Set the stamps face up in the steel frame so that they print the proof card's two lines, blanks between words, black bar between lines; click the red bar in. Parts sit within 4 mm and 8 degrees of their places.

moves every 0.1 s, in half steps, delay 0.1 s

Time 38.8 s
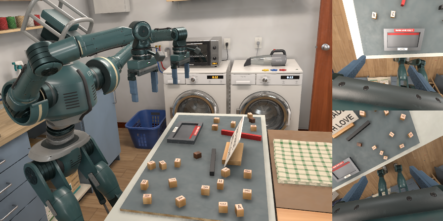C519 R473572503501600500450500413110e405530474 L508586609501600500449500414110e461540667

hold
B501498499
B505494495
B510489489
B516483483
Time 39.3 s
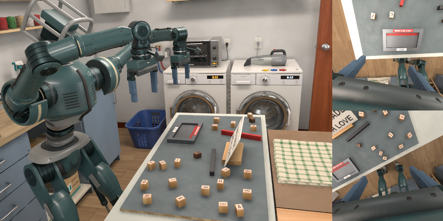C519 R473572501501600500449500414110e404530472 L509586607501600500448500414110e462540666

B521477478
B525472474
B527469470
B530466467
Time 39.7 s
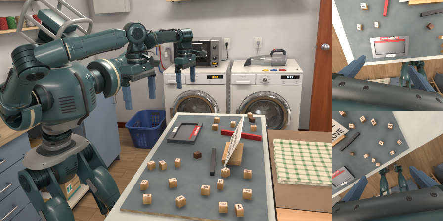C519 R471572481501600500443500418110e401530459 L513586584501600500443500418110e469540649

B532463465
B533461463
B534461463
B533462463
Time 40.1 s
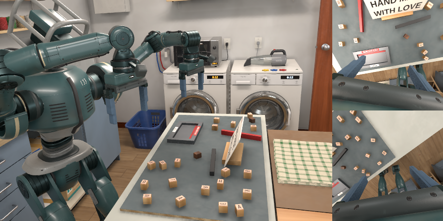C519 R464572451501600500435500424110e392530438 L517586550501600500435500424110e480539619

B532463465
B530465467
B527469471
B523473474
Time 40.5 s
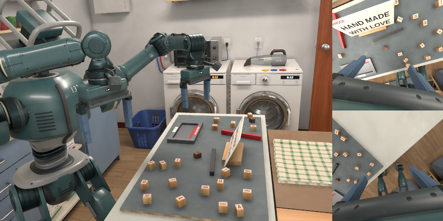C519 R455572423501600500428501431110e382530416 L517586516501600500427500431110e487539588

B519478479
B515484484
B510489489
hold
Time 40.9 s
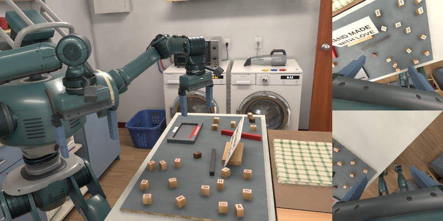C519 R448572407501600500424501435110e374530403 L516586496501600500424500436110e490539568

hold
hold
hold
hold
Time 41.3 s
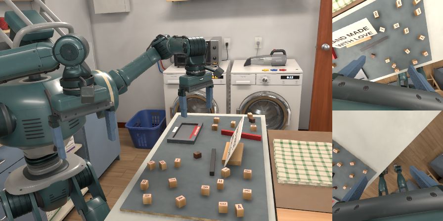C519 R448572407501600500424500435110e373530402 L516586496501600499423500436110e491539566

hold
hold
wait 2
L505500502498496501500
L511498507496492500500
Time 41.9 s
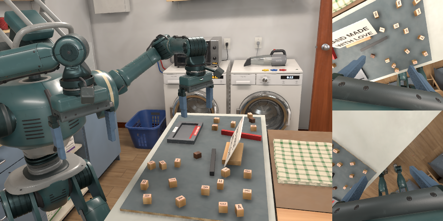C519 R448572407501600500424500435110e373530402 L516586495501600500423500436110e491540566

L517498511492488501500
L521498516490484502500e497518520
L526502518488480502500e497522525
L531502520486478503500e497528527
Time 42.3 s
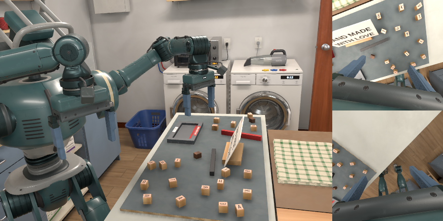C519 R448572407501600500424500435110e373530402 L519586497500600495429496430110e491542569

L534506523482474504500e498536529
L539508524481470505500e497544531
L541514523479468508500e500550528
L541518519478468510500e503558525
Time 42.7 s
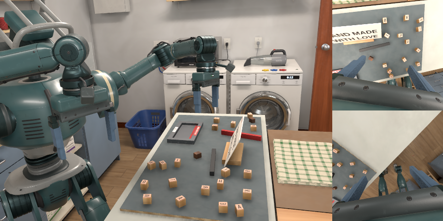C519 R448572407501600500424500435110e373530402 L526587502499598482443485419110e490550575

L540526515476468511500e505564519
L539532507477468513500e507570512
L537536497476470515500e511572502
L535542485475470520500e515576490
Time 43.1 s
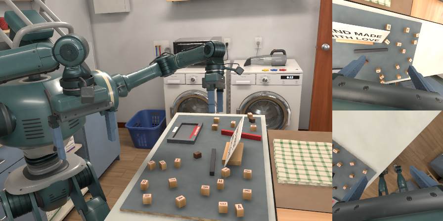C519 R448572407501600500424500435110e373530402 L534591505497594465465466413110e491563579

L531544469476472522500e519578482
L527548451478476521500e522576468
L523542431480480520500e525568454
L515538415482484522500e529562440
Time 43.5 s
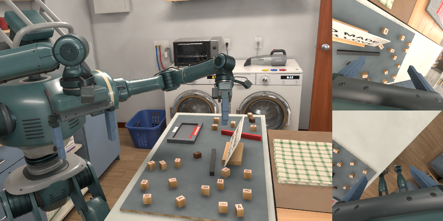C519 R448572407501600500424500435110e373530402 L541600499491585449489448415110e494579575

L509528400484488521500e531550429
L499520385486490520500e531542418
L493508372490492519500e529532408
L482500372499492520500e526514405
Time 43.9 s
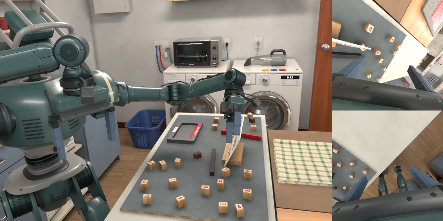C519 R448572407501600500424500435110e373530402 L543607478483577438505438422110e500591561

L473498384512482525500e523496408
L468500409525468531500e519480425
L468504431532462533500e515474432
L469504447537460531500e510468441
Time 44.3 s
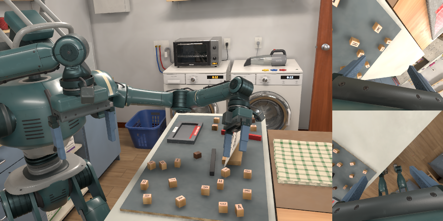C519 R448572407501600500424500435110e373530402 L538607454477578441527447419110e506591541

L469504456540458526500e510464441
L471498464540458521500e504466447
L476494471540456515500e502462448
L483490477538456509500e500454455
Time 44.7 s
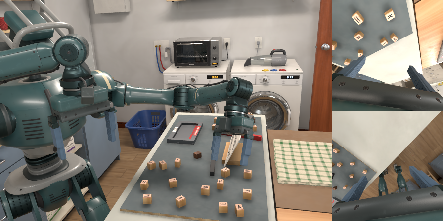C519 R448572407500600500424500435110e373530402 L531607444476587458558478422110e507584529

L487486483536456504500e498456460
Re502502499 L493484488532456501500e496458461
L496480491528458496500e495460463
L500478494525460493500e493458471
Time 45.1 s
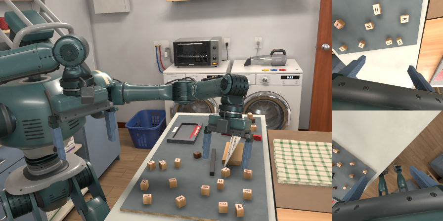C519 R448572407501600500424500435110e373530402 L528605441482595473578497438110e507575520

L501478497522462492500e493460475
L503480503521464492500e493464475
L502482506519468493500e492470479
L504486509517472494500e492474486
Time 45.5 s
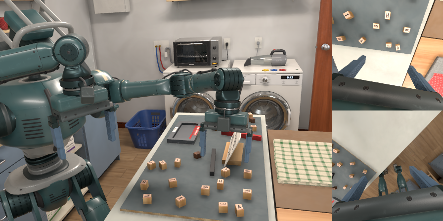C519 R448572407501600500424500435110e373530402 L528600440494599488594502466110e505566514

L502488510512478493500e495478493
L502492512511482496500e495484498
L501496508507488497500
L501498504506492498500
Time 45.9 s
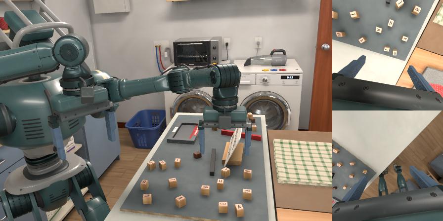C519 R448572407501600500424500435110e373530402 L529598442499600498599500483110e504562512

hold
hold
L499512498500502500460
L499528496498502501460
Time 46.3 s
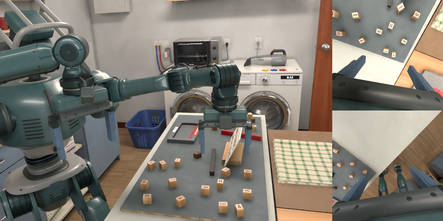C519 R448572407501600500424500435110e373530402 L529597442500600500599500487110e504561511

L498556494500500500460
L497578493500500500460
L494600489500502500460
L493608488500502500460e503542497
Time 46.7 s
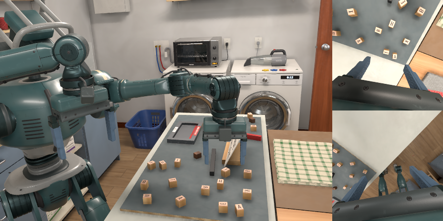C519 R448572407501600500424500435110e373530402 L528608441500600500599500486082e505566512

L494598489500502500462
L496574491
L498544494
L499522496
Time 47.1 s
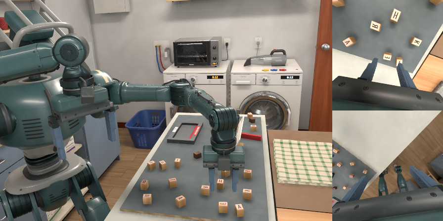C519 R448572407501600500424500435110e373530402 L527627439500600500599500485046e505574511

L499506498
L500502500
hold
hold
L498522501
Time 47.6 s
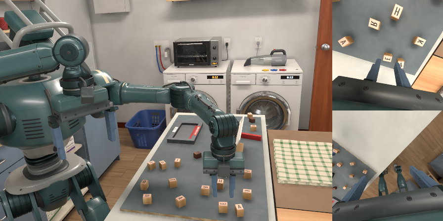C519 R448572407501600500424500435110e373530402 L527630438500600500599500485035e505576511

L497542499500498500500
L498548501
L500536500
L500522500
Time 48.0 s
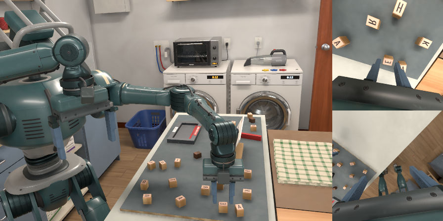C519 R448572407501600500424500435110e373530402 L527637438500600500599500485035e505579510

L500510500500500500484
hold
hold
L500500500
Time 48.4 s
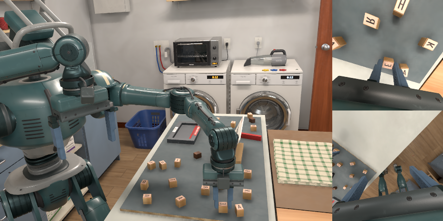C519 R448572407501600500424500435110e373530402 L527640438500600500599500486026e505580510

L500496500
L500476500500500500493
L500452500500502500504
L497448510500508500500e505472513
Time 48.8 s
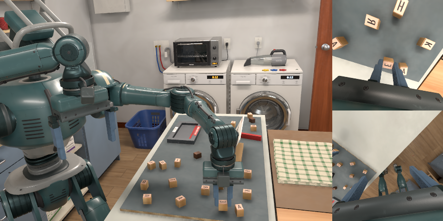C519 R448572407501600500424500435110e373530402 L527637438500600500599500485025e505580510

L493458526500520500500e509474531
L488472554501540502500
L481480580501558502500
L476484605499576503500
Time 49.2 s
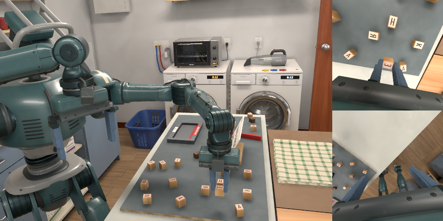C519 R448572407501600500424500435110e373531402 L525629446500600500594500465025e506575517

L471488622499588503500
L470490629501594502500
L468492632501596502500
L467492634501598502500
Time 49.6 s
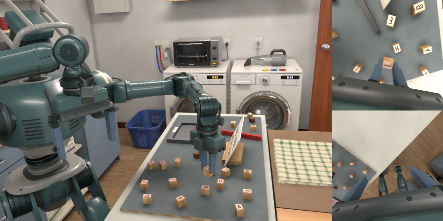C519 R448572407501600500424500435110e373531402 L520626471501600500555499417025e507575542

L469494633499598503500
L469496633501598502500
L469498633501600502500
L469500633501600502500
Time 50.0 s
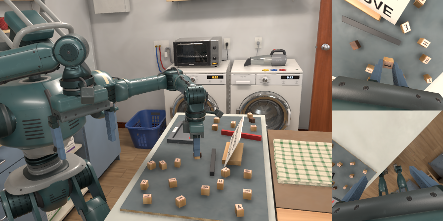C519 R448572407501600500424500435110e373531402 L514625499500600500488500401025e498575569

Re500498500 L469502633498598501500e402500609
L468504632498596501500e391506601
L468506632498598501500e380508590
L471508628500596500500e378502574
